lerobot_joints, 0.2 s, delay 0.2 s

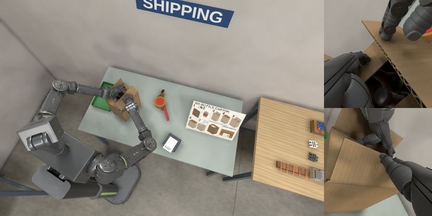R joints 50 21 -69 86 45 -51 13, 541 29 1026, 4 5 -100, 67 74 7, 25, tips 46 87 63, 21 120 82, 4 129 86, -15 122 82, -34 103 72. L joints 78 35 -115 85 36 -40 79, 590 158 986, 1 0 -100, -99 11 -1, 81, tips 12 31 88, 18 -110 90, 3 -113 89, -11 -111 87, -26 -106 69. Torso joints 932. Base. Camera 126 -495 2370, 35 19 -91, 49 -87 0
{"right_j1.pos": 49.8, "right_j2.pos": 20.9, "right_j3.pos": -68.9, "right_j4.pos": 86.3, "right_j5.pos": 44.8, "right_j6.pos": -51.0, "right_j7.pos": 12.7, "right_grip.pos": 31, "right_thumb_x.pos": 46.4, "right_thumb_y.pos": 87.0, "right_thumb_z.pos": 62.5, "right_index_x.pos": 21.2, "right_index_y.pos": 120.2, "right_index_z.pos": 81.6, "right_middle_x.pos": 3.5, "right_middle_y.pos": 129.2, "right_middle_z.pos": 85.5, "right_ring_x.pos": -15.1, "right_ring_y.pos": 121.5, "right_ring_z.pos": 82.0, "right_little_x.pos": -34.0, "right_little_y.pos": 103.3, "right_little_z.pos": 71.6, "left_j1.pos": 77.6, "left_j2.pos": 35.0, "left_j3.pos": -114.9, "left_j4.pos": 84.8, "left_j5.pos": 36.4, "left_j6.pos": -39.6, "left_j7.pos": 79.2, "left_grip.pos": 100, "left_thumb_x.pos": 11.8, "left_thumb_y.pos": 31.0, "left_thumb_z.pos": 88.4, "left_index_x.pos": 17.6, "left_index_y.pos": -109.8, "left_index_z.pos": 90.0, "left_middle_x.pos": 3.1, "left_middle_y.pos": -112.8, "left_middle_z.pos": 89.1, "left_ring_x.pos": -10.9, "left_ring_y.pos": -110.6, "left_ring_z.pos": 87.3, "left_little_x.pos": -26.2, "left_little_y.pos": -105.6, "left_little_z.pos": 69.0, "t1.pos": 931.6, "forward.pos": 0.0, "left.pos": 0.0, "turn_left.pos": 0.0}

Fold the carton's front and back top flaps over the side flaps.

{"right_j1.pos": 48.0, "right_j2.pos": 15.3, "right_j3.pos": -70.6, "right_j4.pos": 77.2, "right_j5.pos": 42.8, "right_j6.pos": -46.6, "right_j7.pos": 10.8, "right_grip.pos": 30, "right_thumb_x.pos": 46.5, "right_thumb_y.pos": 87.0, "right_thumb_z.pos": 62.6, "right_index_x.pos": 24.2, "right_index_y.pos": 119.0, "right_index_z.pos": 83.2, "right_middle_x.pos": 3.9, "right_middle_y.pos": 128.0, "right_middle_z.pos": 86.5, "right_ring_x.pos": -15.2, "right_ring_y.pos": 121.6, "right_ring_z.pos": 81.6, "right_little_x.pos": -34.0, "right_little_y.pos": 103.3, "right_little_z.pos": 71.6, "left_j1.pos": 77.3, "left_j2.pos": 34.8, "left_j3.pos": -115.0, "left_j4.pos": 84.3, "left_j5.pos": 36.5, "left_j6.pos": -39.1, "left_j7.pos": 79.0, "left_grip.pos": 100, "left_thumb_x.pos": 12.3, "left_thumb_y.pos": 31.1, "left_thumb_z.pos": 88.5, "left_index_x.pos": 17.6, "left_index_y.pos": -109.5, "left_index_z.pos": 90.2, "left_middle_x.pos": 3.6, "left_middle_y.pos": -111.2, "left_middle_z.pos": 91.0, "left_ring_x.pos": -11.0, "left_ring_y.pos": -110.7, "left_ring_z.pos": 87.2, "left_little_x.pos": -26.3, "left_little_y.pos": -106.2, "left_little_z.pos": 69.4, "t1.pos": 931.2, "forward.pos": -0.1, "left.pos": 0.1, "turn_left.pos": 0.0}
